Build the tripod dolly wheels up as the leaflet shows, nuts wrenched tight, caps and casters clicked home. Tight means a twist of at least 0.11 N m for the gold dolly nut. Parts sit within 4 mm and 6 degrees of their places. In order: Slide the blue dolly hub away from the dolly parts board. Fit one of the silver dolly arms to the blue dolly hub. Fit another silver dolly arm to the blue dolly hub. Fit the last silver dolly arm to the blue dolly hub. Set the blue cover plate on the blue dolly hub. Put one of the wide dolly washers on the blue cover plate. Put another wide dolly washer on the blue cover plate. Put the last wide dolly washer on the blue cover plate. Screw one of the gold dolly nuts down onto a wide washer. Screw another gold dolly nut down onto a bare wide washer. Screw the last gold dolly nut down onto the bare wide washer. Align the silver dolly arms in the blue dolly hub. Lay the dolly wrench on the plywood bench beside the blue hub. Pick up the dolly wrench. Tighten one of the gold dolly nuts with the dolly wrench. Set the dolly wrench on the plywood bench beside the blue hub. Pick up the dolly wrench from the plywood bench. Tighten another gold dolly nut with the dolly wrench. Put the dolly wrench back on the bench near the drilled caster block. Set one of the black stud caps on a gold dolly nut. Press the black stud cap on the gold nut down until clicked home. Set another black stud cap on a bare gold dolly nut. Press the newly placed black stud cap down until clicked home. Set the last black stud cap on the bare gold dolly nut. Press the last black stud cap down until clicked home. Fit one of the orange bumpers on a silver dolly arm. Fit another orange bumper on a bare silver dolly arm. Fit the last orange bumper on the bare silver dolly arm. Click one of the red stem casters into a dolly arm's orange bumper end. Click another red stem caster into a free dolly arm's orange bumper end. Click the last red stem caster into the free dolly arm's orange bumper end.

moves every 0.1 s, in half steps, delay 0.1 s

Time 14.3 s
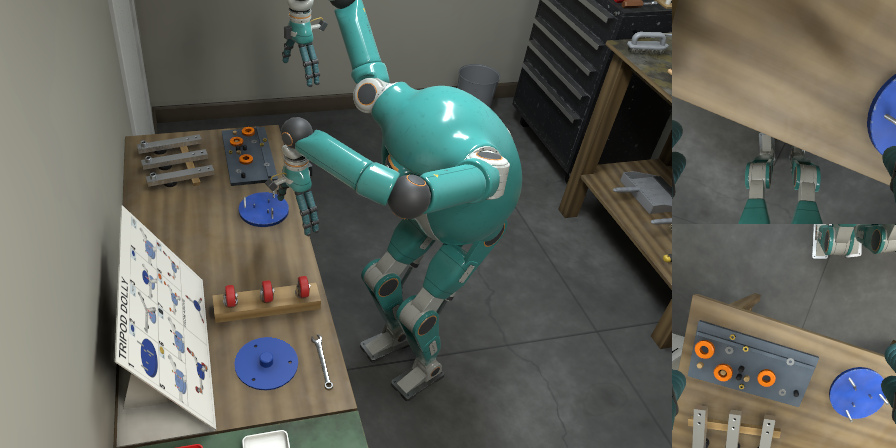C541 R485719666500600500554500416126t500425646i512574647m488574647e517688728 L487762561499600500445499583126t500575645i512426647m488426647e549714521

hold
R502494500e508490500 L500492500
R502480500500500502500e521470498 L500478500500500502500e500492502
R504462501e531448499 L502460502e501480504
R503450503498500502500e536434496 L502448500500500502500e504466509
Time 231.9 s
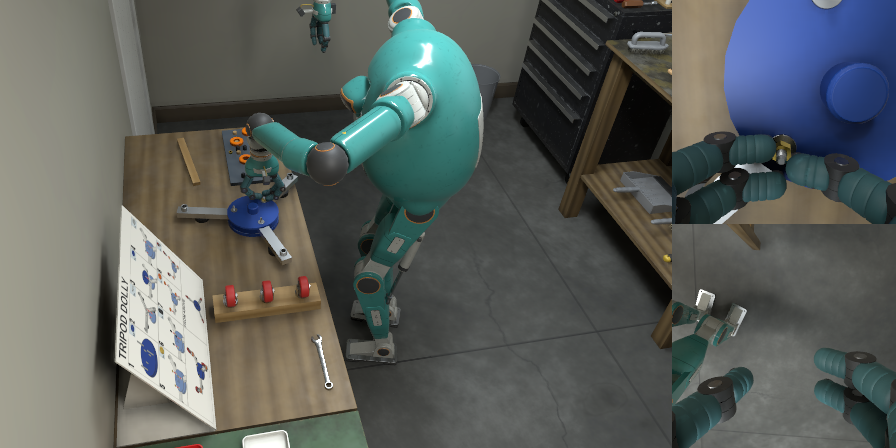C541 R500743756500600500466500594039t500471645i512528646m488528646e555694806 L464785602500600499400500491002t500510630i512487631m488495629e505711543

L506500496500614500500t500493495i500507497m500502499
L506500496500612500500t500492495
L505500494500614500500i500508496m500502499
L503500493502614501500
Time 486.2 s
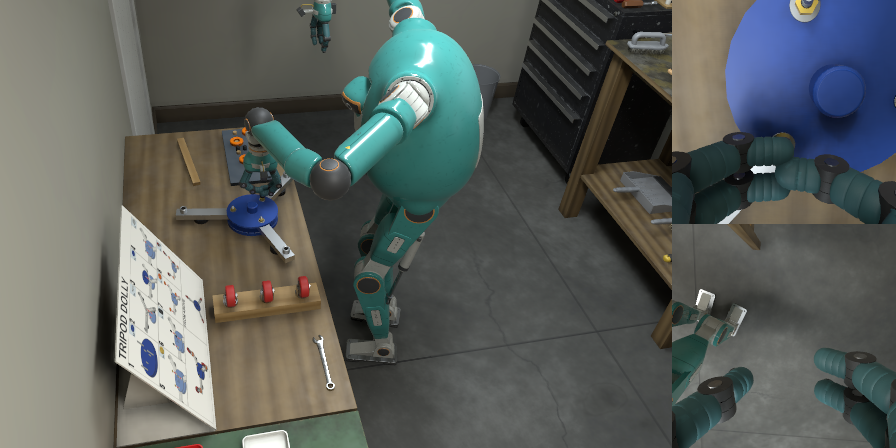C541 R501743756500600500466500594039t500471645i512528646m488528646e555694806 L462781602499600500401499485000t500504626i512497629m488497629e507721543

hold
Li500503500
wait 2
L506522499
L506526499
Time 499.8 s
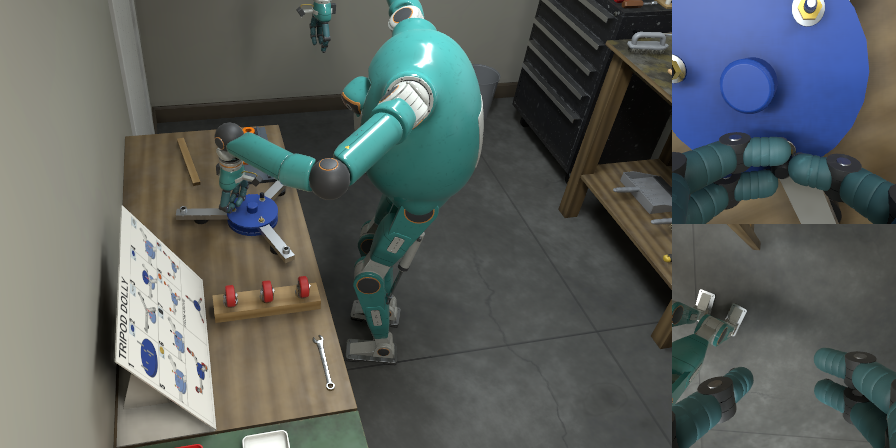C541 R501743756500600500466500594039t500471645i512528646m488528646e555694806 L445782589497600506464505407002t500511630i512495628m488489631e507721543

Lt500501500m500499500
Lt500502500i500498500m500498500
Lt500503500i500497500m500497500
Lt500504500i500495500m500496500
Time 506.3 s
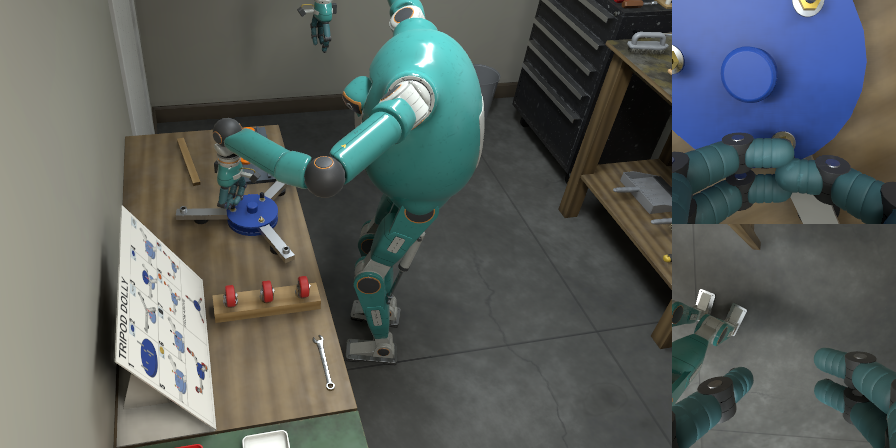C541 R501743756500600500466500594039t500471645i512528646m488528646e555694806 L443782589498600500464499407000t500504624i512497627m488498627e504722546

L503526502
L502520501
L502514501
L503508502
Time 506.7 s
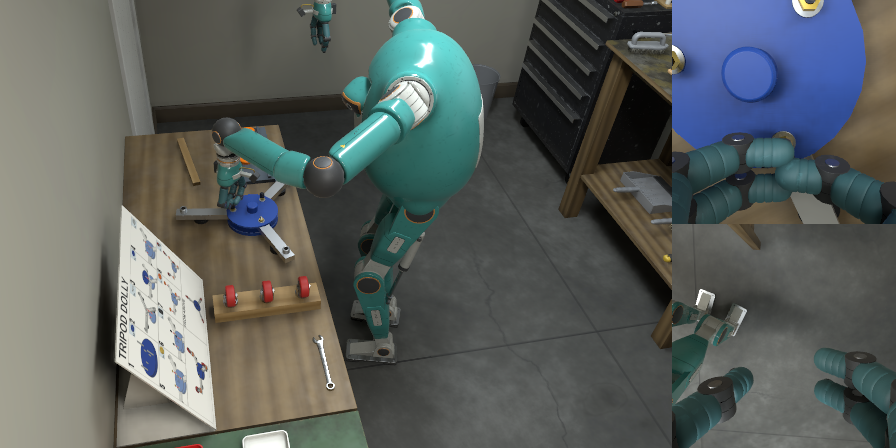C541 R501743756500600500466500594039t500471645i512528646m488528646e555694806 L443782589499600500464500407000t500504625i512497627m488498628e503722546

L503504502
L502504501
Li500503499
hold
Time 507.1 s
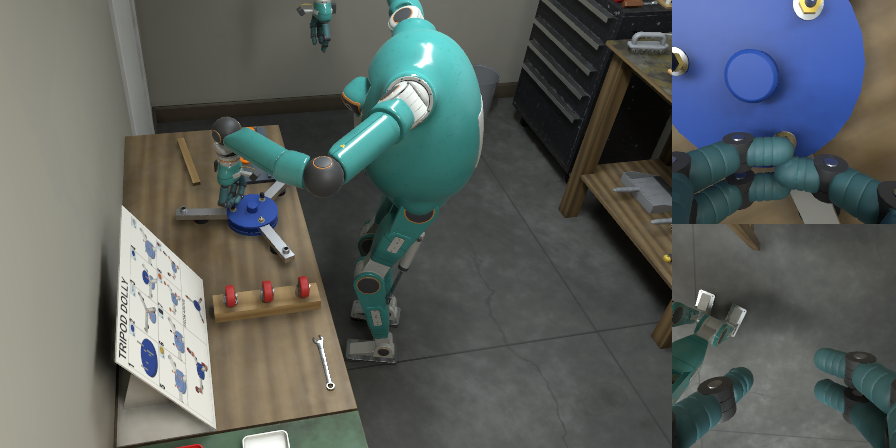C541 R501743756500600500466500594039t500471645i512528646m488528646e555694806 L444781589499600500464500407000t500504627i512497629m488497630e504721545

Lt500497499m500503498
hold
L500506500t500501500i500499499m500499499
L500504500t500508502i500492501m500492501
Lt500514503i500487501m500487501
Lt500514503m500488501
Lt500512503
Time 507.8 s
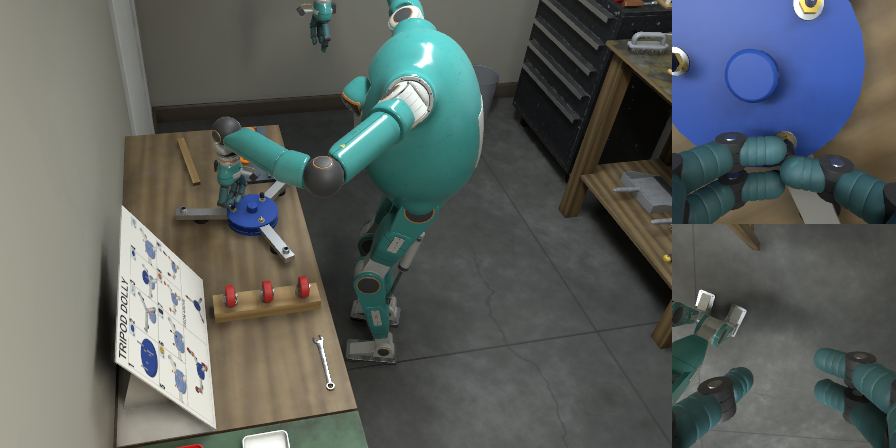C541 R501743756500600500466500594039t500471645i512528646m488528646e556694806 L444781590499600500464500407001t500509627i512491630m488491630e504721545

Lt500506501
Lt500501500
Lt500498500
hold
L502498501
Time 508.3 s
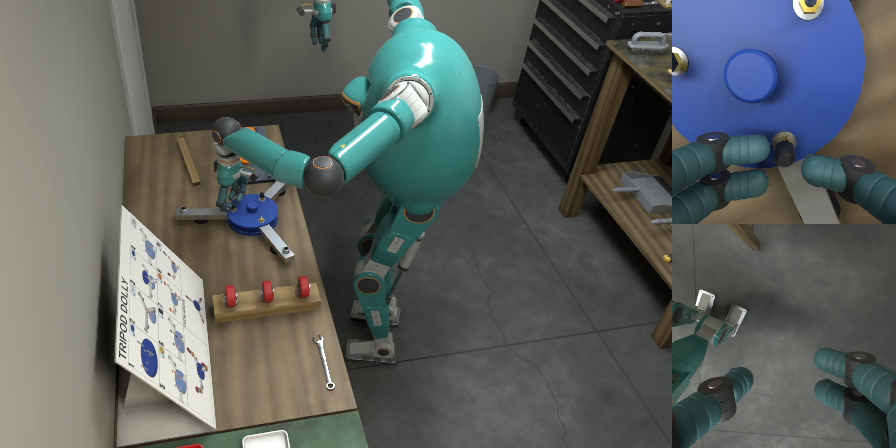C541 R501743756500600500466500594039t500471645i512528646m488528646e555694806 L444781589499600500464500407018t500518630i512484630m488484630e504721545

L502482501
L499468507500502500500
L498470539500518500500
L494480576500536500500
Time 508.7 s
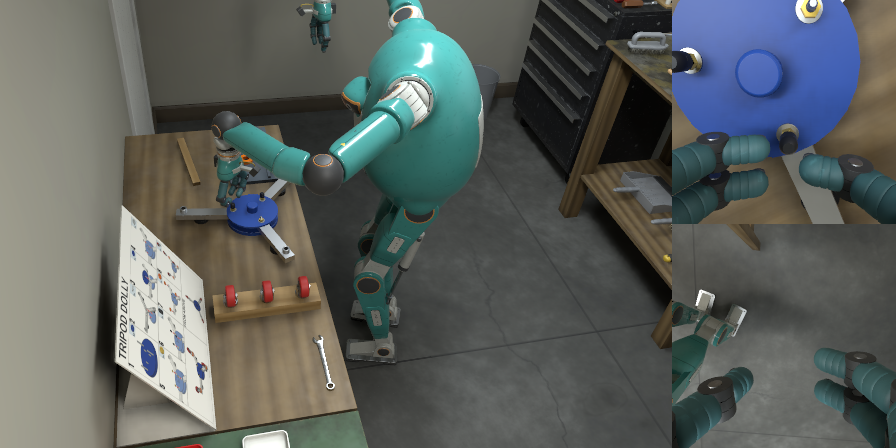C541 R501743756500600500466500594039t500471645i512528646m488528646e555694806 L444777591499600500462500407017t500518630i512484630m488484630e503720545

L491492602498546499500
L493498613498548499500
L494500615500550500500
L494500612500550500500
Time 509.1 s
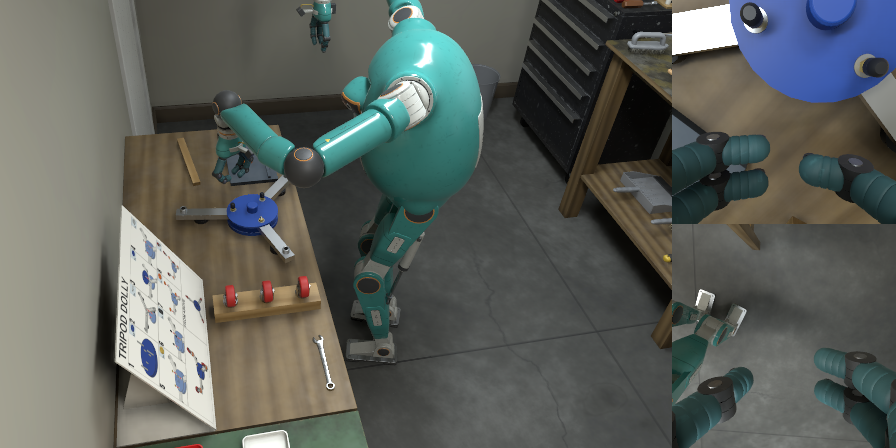C541 R500743756500600500466500594039t500471645i512528646m488528646e555694806 L442775613500600500434500425017t500518630i512484630m488484630e492723556

L492502611500550500500
L492502611500550500500
L494502612500550500500
L493500613500550500500
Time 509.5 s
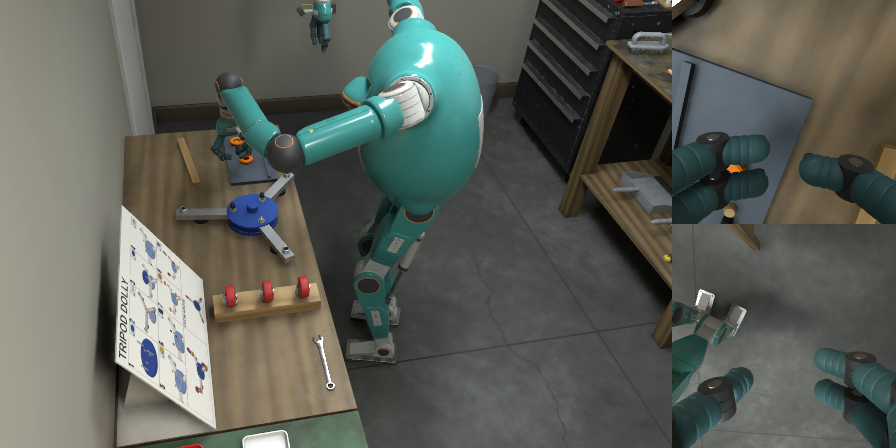C541 R501743756500600500466500594039t500471645i512528646m488528646e555694806 L440775637500600500411500455017t500518630i512484630m488484630e481726573

L493500613500550500500
L493506609501548498500
L496530593501542498500
L496550573502532501500
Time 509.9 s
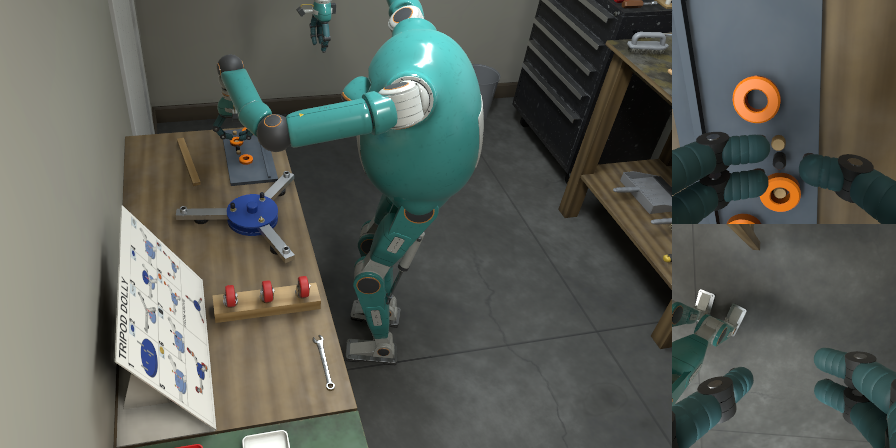C541 R501743756500600500466500594039t500471645i512528646m488528646e555694806 L438776661501600499400501490017t500518630i512484630m488484630e473726595

L496554540502518501500
L499544514
L500524503
L500508500
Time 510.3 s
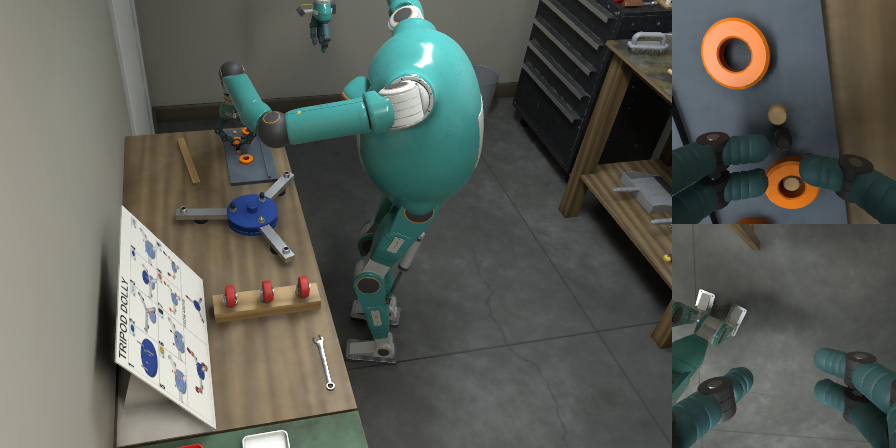C541 R501743756500600500466500594039t500471645i512528646m488528646e555694806 L438786669501600499400501502017t500518630i512484630m488484630e473730605

hold
hold
L500502500
L501506498
L503510500
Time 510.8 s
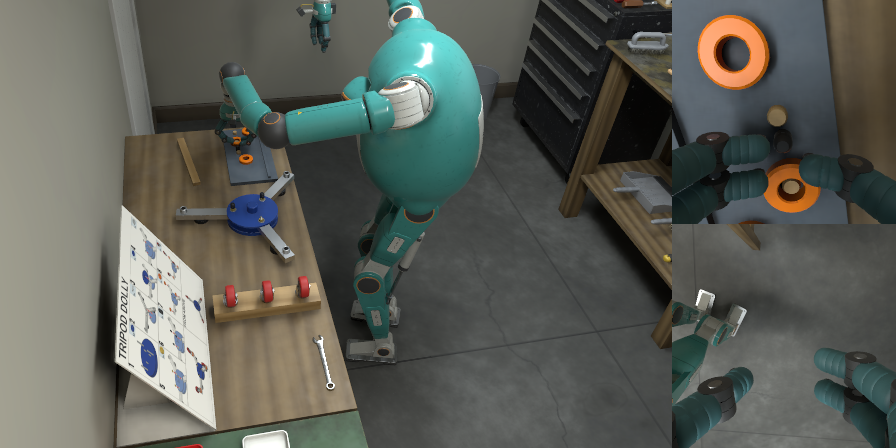C541 R501743756500600500466500594039t500471645i512528646m488528646e555694806 L438786669501600500400501502017t500518630i512484630m488484630e473730604

L503512500500502503500
L502512501
L501512498
L500512500
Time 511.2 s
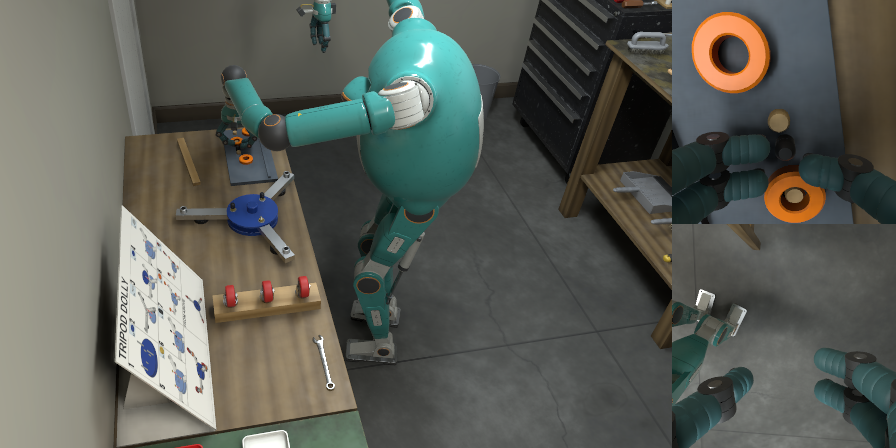C541 R501743756500600500466500594039t500471645i512528646m488528646e555694806 L438789669499600500400499503017t500518630i512484630m488484630e473731604

L498510499
hold
L500502500
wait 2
Lt500495500i500505500m500505500
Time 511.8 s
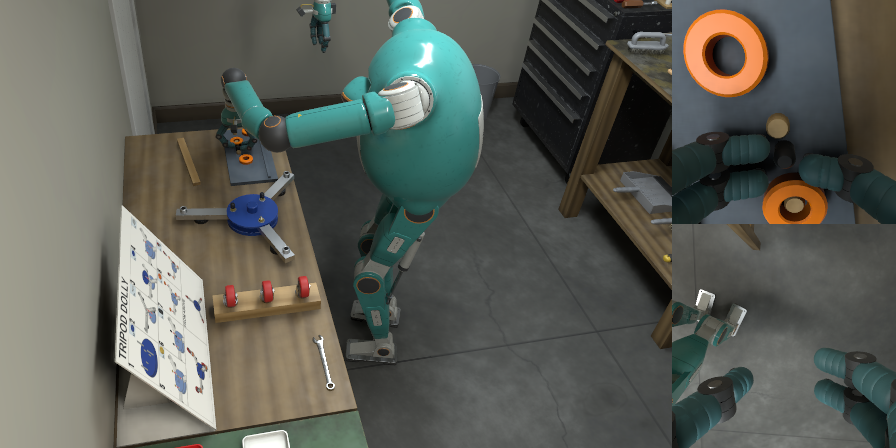C541 R501743756500600500466500594039t500471645i512528646m488528646e555694806 L438791669499600500400499503017t500518630i512484630m488484630e474732604

hold
Lt500495500m500505500
Lt500496500i500499500m500505500
Lt500499500i500499500m500505500
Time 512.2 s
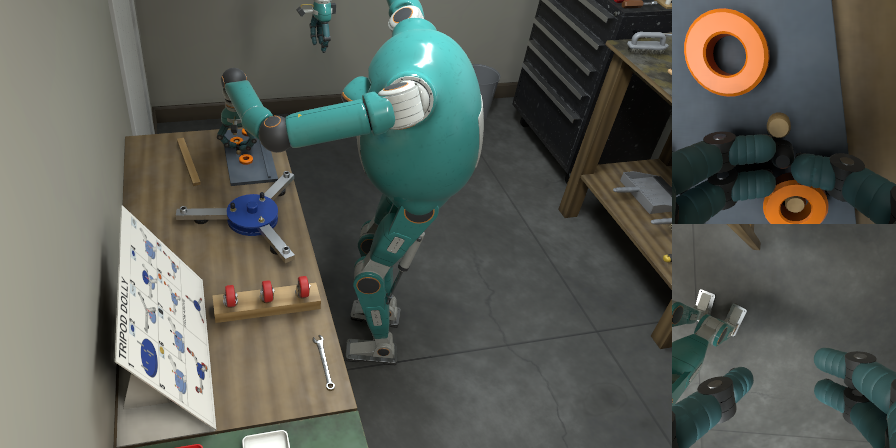C541 R501743756500600500466500594039t500471645i512528646m488528646e555694806 L438791669500600500400500503008t500513630i512487631m488488631e474732604

Lt500502500m500505500
Lm500505500
Lt500499499i500502499m500500499
Lt500495498i500503499m500501499
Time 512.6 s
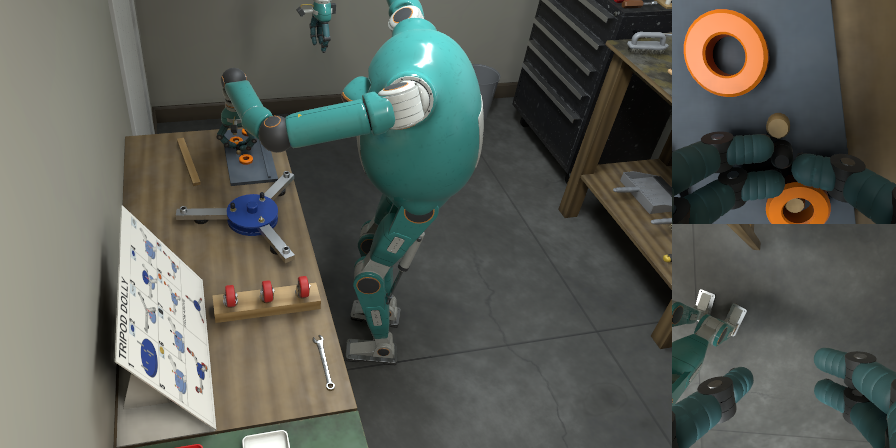C541 R501743756500600500466500594039t500471645i512528646m488528646e555694806 L438791669499600500400499503007t500514630i512486631m488494631e474732604

Lt500499500i500501500m500500501
Lm500500501
Lt500499500i500502499m500501500
Lt500496498i500504498m500502498
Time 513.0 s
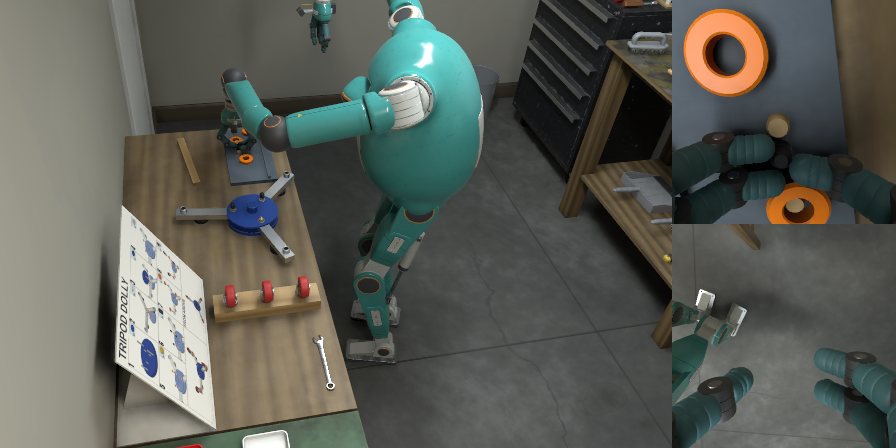C541 R501743756500600500466500594039t500471645i512528646m488528646e555694806 L438791669499600500400499503005t500512630i512486631m488494631e474732604

Lt500497498i500503498
Lt500499499i500503499m500501499
hold
hold
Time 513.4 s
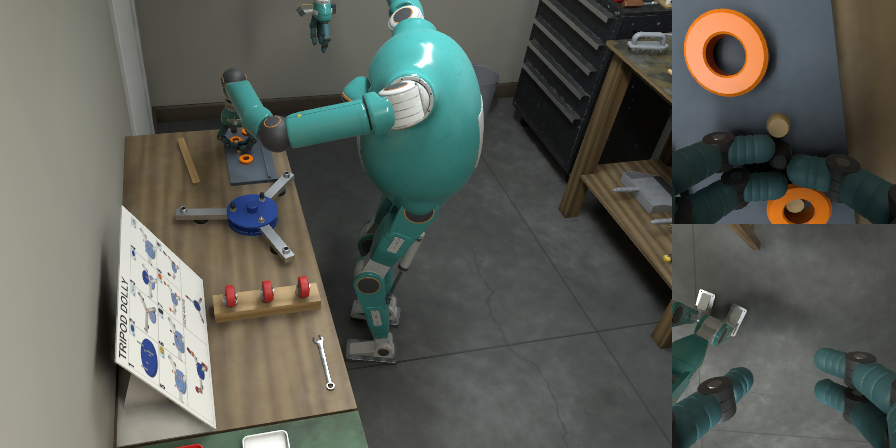C541 R501743756500600500466500594039t500471645i512528646m488528646e555694806 L438791669499600500400499503003t500511629i512487631m488495629e474732604

Lt500499500
hold
hold
Lt500498499m500501500
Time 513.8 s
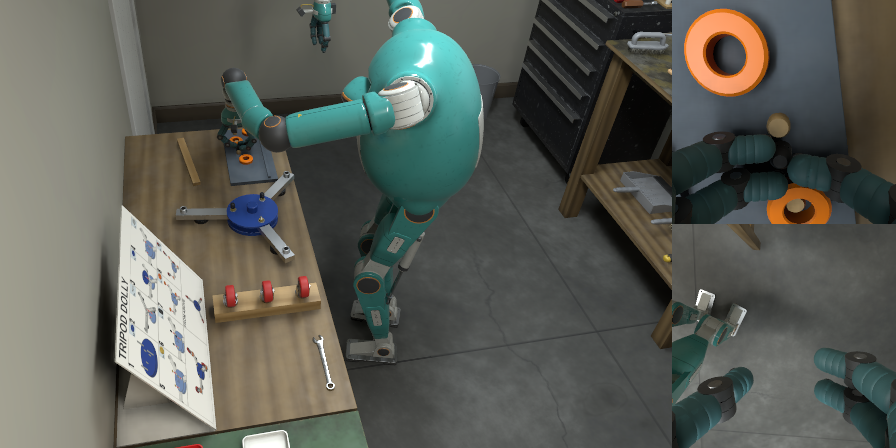C541 R501743756500600500466500594039t500471645i512528646m488528646e555694806 L438791669499600500400499503003t500511629i512487631m488495629e474732604

hold
Li500504498
hold
hold
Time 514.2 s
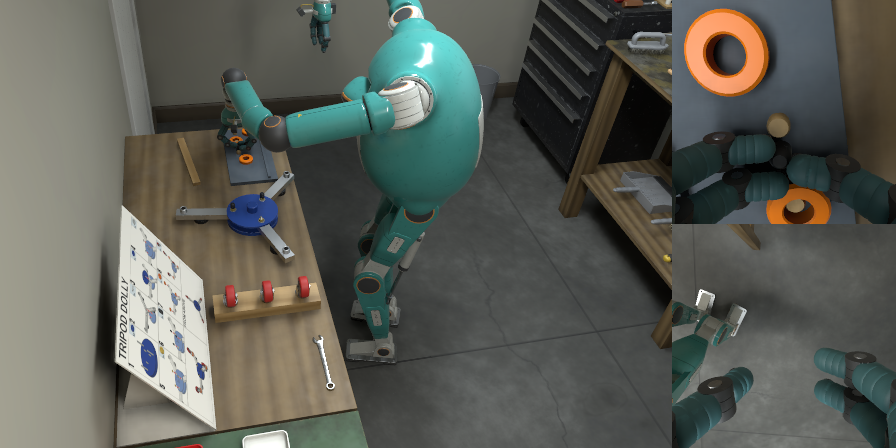C541 R501743756500600500466500594039t500471645i512528646m488528646e555694806 L438791669499600500400499503002t500511629i512487631m488496629e474732604

L500484500t500498499
L500464500m500501500
L501440496
L504428485
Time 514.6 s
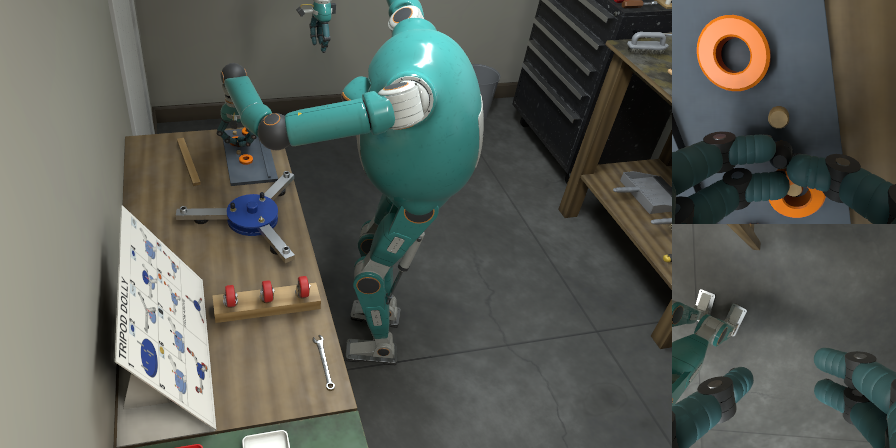C541 R501743756500600500466500594039t500471645i512528646m488528646e555694806 L438785669499600500400499503002t500511629i512487631m488496629e473731604

L512436456t500499500i500503499m500499501
L522460423500500497500
L527484404m500499500
L529496401500500497500t500498499
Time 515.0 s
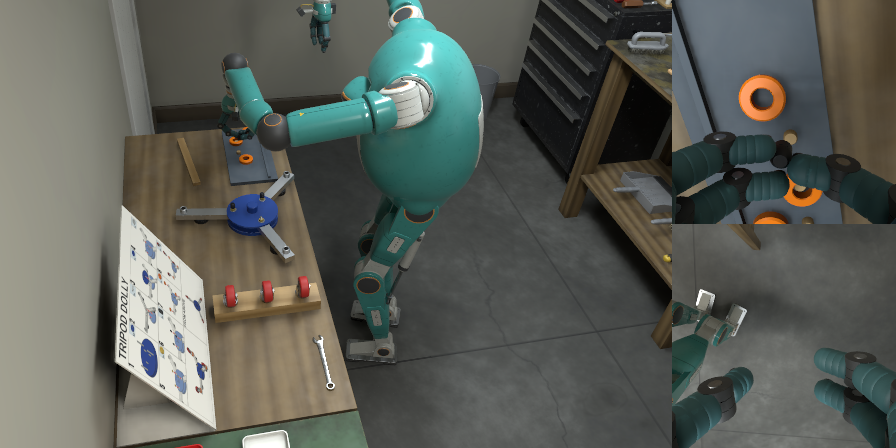C541 R501743756500600500466500594039t500471645i512528646m488528646e555694806 L442774657500600500400500502002t500511629i512487631m488496630e473725594

L530500399
L530500399498500496500
L528500400t500499499
L526500401
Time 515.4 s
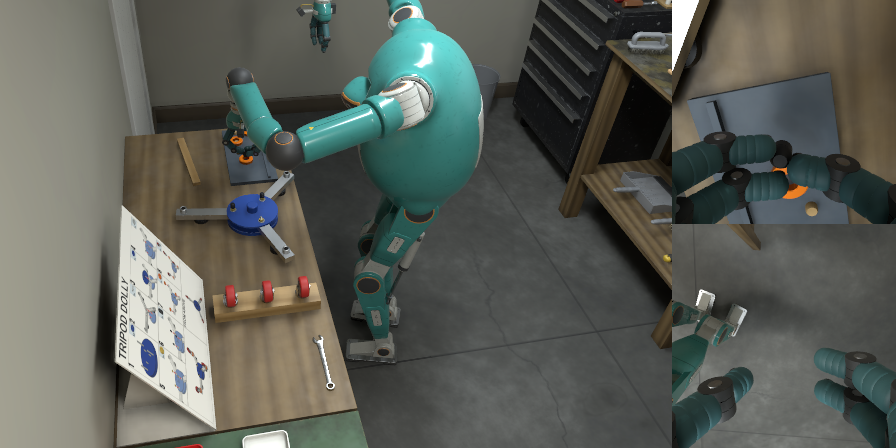C541 R501743756500600500466500594039t500471645i512528646m488528646e555694806 L448774635501600499400501502002t500511629i512487631m488496630e481724573

L528502400500502497500
L529502401
L529500401
L529500401497500498500
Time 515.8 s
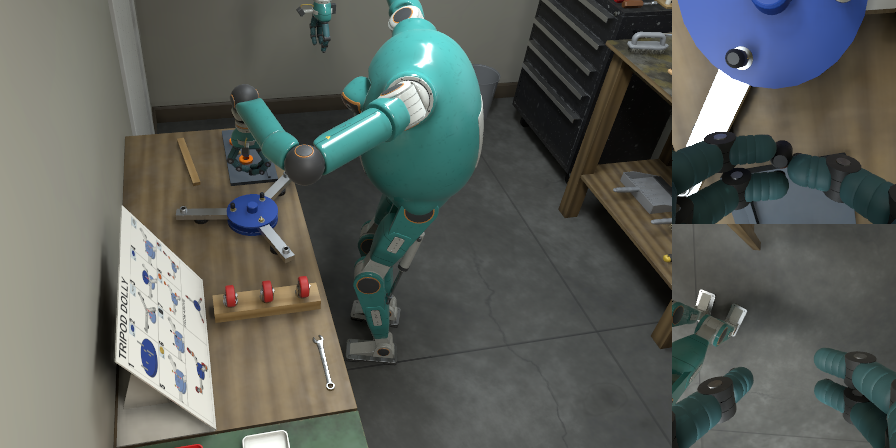C541 R501743756500600500466500594039t500471645i512528646m488528646e555694806 L455774614502600499400502504003t500511629i512487631m488496630e493721555

L530500399
L529502401500500497500
L525506406500500497500
L524512417
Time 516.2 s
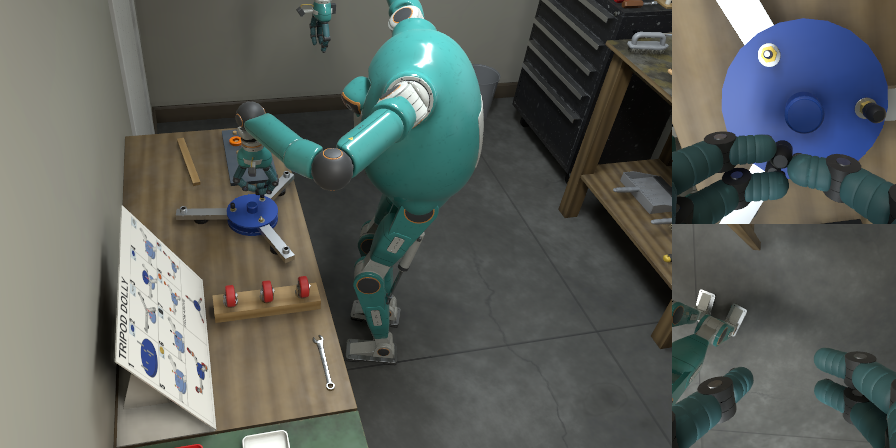C541 R501743756500600500466500594039t500471645i512528646m488528646e555694806 L461774593504600498400504504003t500511629i512487631m488496630e508713542

L516520444
L508524473
L503518490
hold
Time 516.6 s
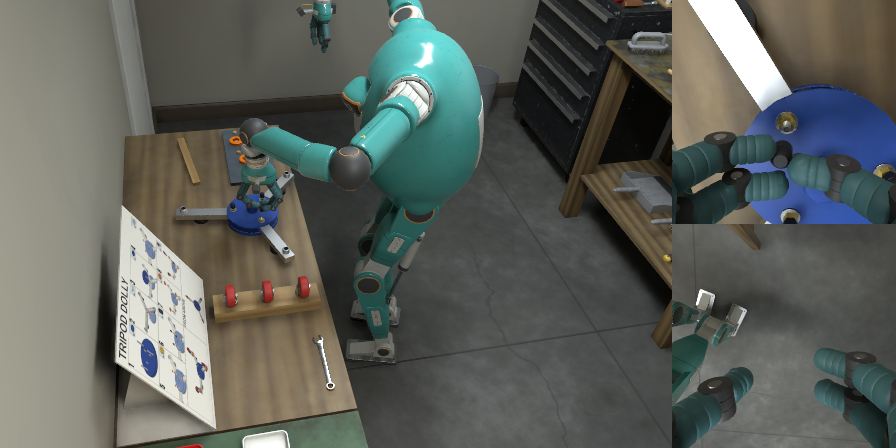C541 R501743756500600500466500594039t500471645i512528646m488528646e555694806 L464778582505600497400505504003t500511629i512487631m488496630e518708537

hold
hold
L497504498
L497508495501500498500
L498510493
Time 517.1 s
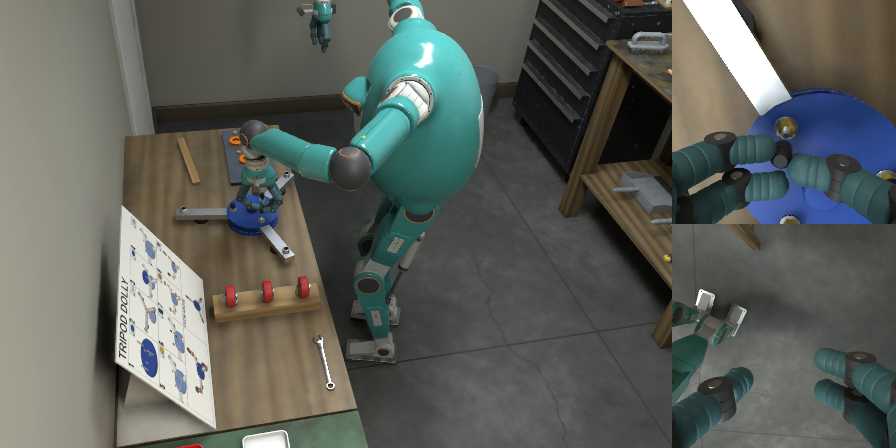C541 R501743756500600500466500594039t500471645i512528646m488528646e555694806 L464779582505600497400505504003t500511629i512487631m488496630e518709537

L498508493501500498500
L498506496
hold
L500500500
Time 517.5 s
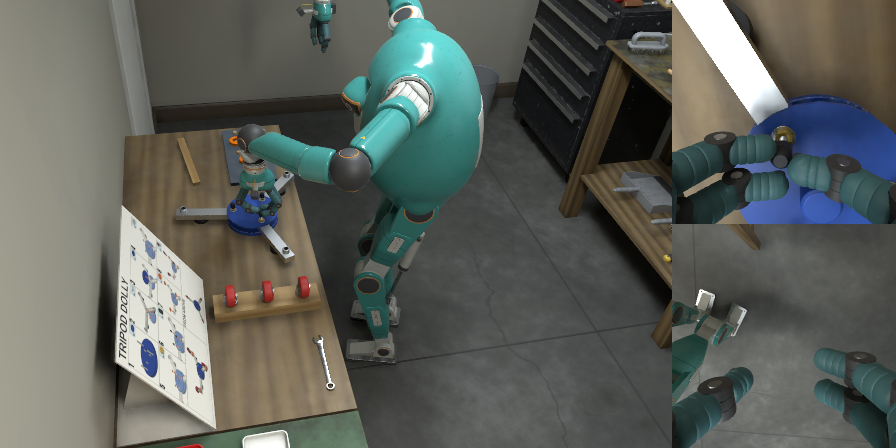C541 R501743756500600500466500594039t500471645i512528646m488528646e555694806 L464780580506600498400506504003t500511629i512487631m488496630e518709536

hold
L500500500
L500504500
L500508500
L501510498
L501510498
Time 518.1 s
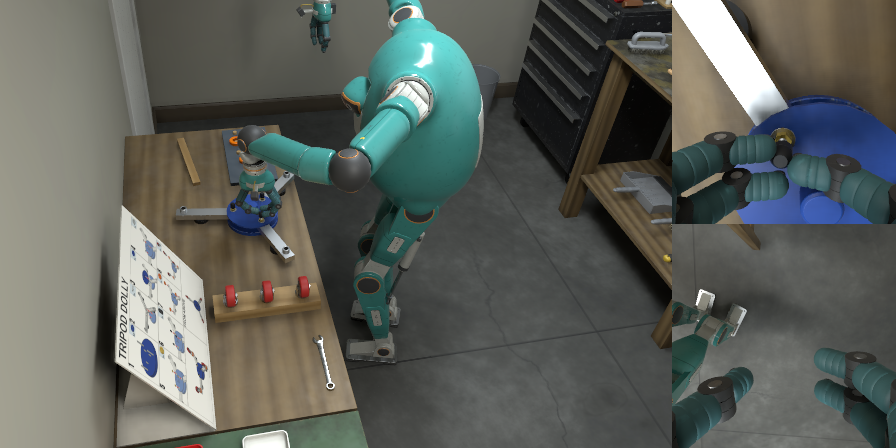C541 R501743756500600500466500594039t500471645i512528646m488528646e555694806 L464781580506600498400506504003t500511629i512487631m488496630e518710537

L500506500
hold
hold
Lt500499500
